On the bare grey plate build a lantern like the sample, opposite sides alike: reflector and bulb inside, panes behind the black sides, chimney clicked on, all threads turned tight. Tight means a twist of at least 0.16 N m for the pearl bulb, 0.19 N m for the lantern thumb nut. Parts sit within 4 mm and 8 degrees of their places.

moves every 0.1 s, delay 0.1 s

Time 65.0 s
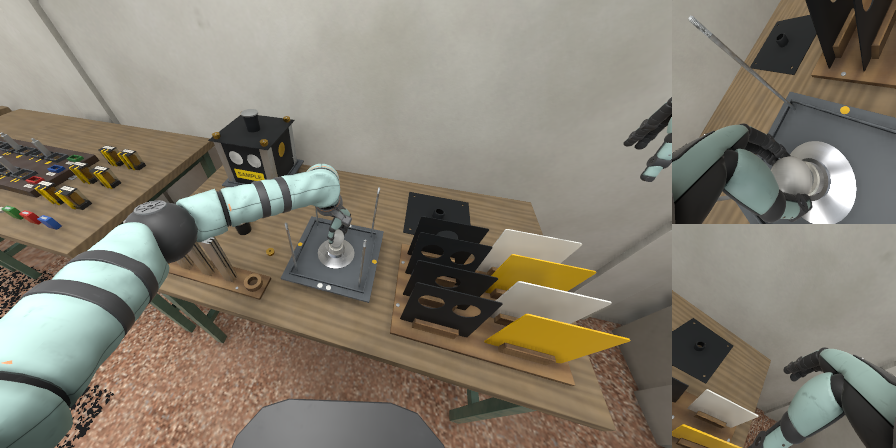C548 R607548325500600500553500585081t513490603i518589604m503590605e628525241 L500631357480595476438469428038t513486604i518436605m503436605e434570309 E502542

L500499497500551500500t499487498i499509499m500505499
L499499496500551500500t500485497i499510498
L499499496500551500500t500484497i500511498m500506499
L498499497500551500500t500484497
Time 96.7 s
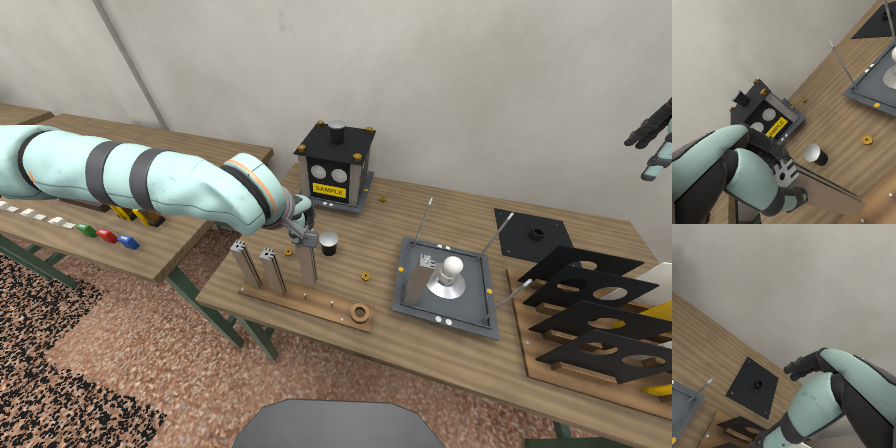C548 R607548325500600500553500585081t513490603i518589604m503590605e628525241 L484590325500600500471500404024t513479605i518443606m503442605e402534300 E502542

L516451501
L516452500
L517453500
L521455501
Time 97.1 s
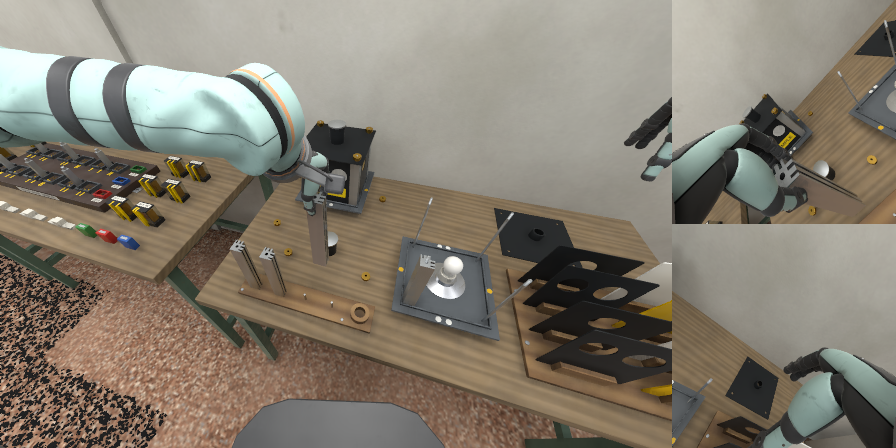C548 R607548325500600500553500585081t513490603i518589604m503590605e628525241 L492567326500600500471500404024t513479605i518443606m503442605e409521299 E502542

L527464502
L532475503
L528486502
L520494501
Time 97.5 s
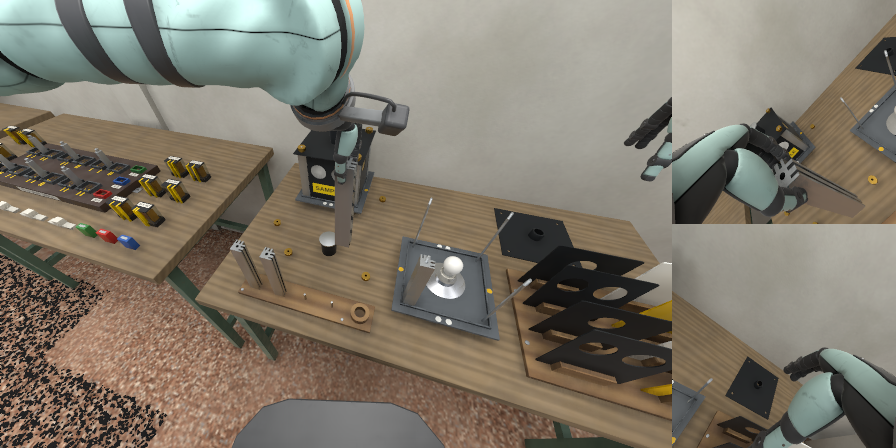C548 R607548325500600500553500585081t513490603i518589604m503590605e628525241 L503554327499600500471500404024t513479605i518443606m503442605e421512300 E502542

L509497500
hold
hold
hold
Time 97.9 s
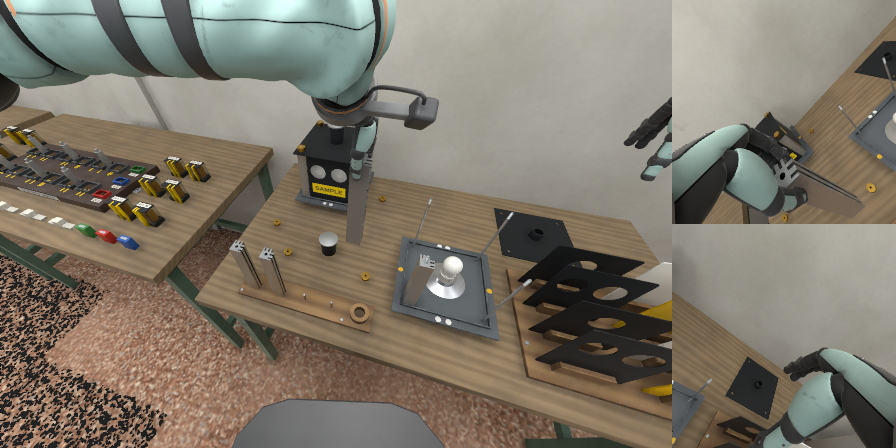C548 R607548325500600500553500585081t513490603i518589604m503590605e628525241 L508553327500600500471500404024t513479605i518443606m503442605e426511300 E502542

hold
hold
L499489499t503480494m501506498
L498481499
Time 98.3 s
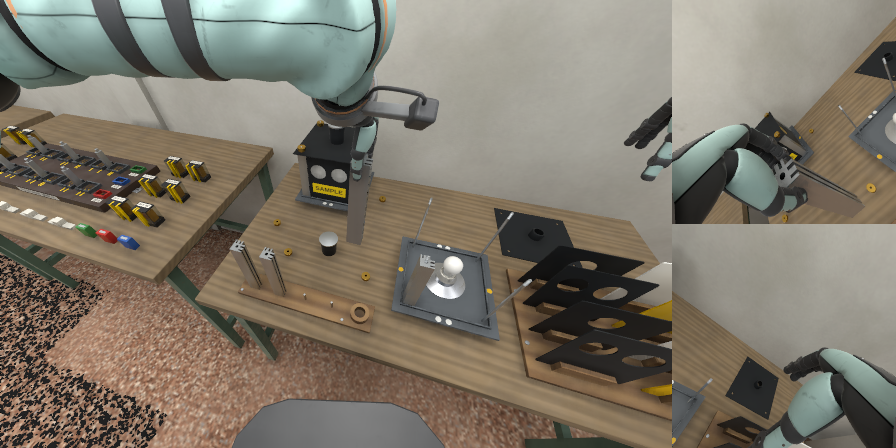C548 R607548325500600500553500585081t513490603i518589604m503590605e628525241 L509553327500600500471500404024t513479605i518443606m503442605e426511300 E502542

L498480498
L499483498
L499490498
L499495499
